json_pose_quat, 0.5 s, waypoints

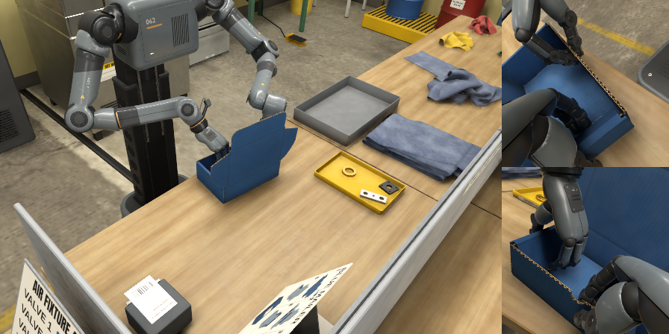R 434 -28 875, -5 25 -97, 99 11 -2, 0, tips 17 40 122, 24 55 124, 6 52 124, -13 49 121. L 510 94 856, 4 32 -95, 11 94 33, 46, tips 17 -20 123, 27 -81 125, 6 -84 125, -15 -76 121. Base. Camera 1296 -775 1804, -52 55 -65, 69 72 5
{"right": {"position": [0.434, -0.028, 0.875], "rotation": [0.102, -0.664, -0.737, -0.076], "gripper": 0.000, "thumb": [0.017, 0.040, 0.122], "index": [0.024, 0.055, 0.124], "middle": [0.006, 0.052, 0.124], "ring": [-0.013, 0.049, 0.121]}, "left": {"position": [0.510, 0.094, 0.856], "rotation": [0.013, 0.059, 0.985, 0.164], "gripper": 0.046, "thumb": [0.017, -0.020, 0.123], "index": [0.027, -0.081, 0.125], "middle": [0.006, -0.084, 0.125], "ring": [-0.015, -0.076, 0.121]}, "base": [0.000, 0.000, 0.000]}

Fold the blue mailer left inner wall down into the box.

{"right": {"position": [0.432, -0.029, 0.867], "rotation": [0.106, -0.665, -0.737, -0.065], "gripper": 0.001, "thumb": [0.020, 0.066, 0.111], "index": [0.023, 0.038, 0.117], "middle": [0.006, 0.046, 0.121], "ring": [-0.013, 0.047, 0.119]}, "left": {"position": [0.510, 0.097, 0.852], "rotation": [0.011, 0.059, 0.990, 0.131], "gripper": 0.042, "thumb": [0.016, -0.024, 0.123], "index": [0.026, -0.081, 0.124]}}
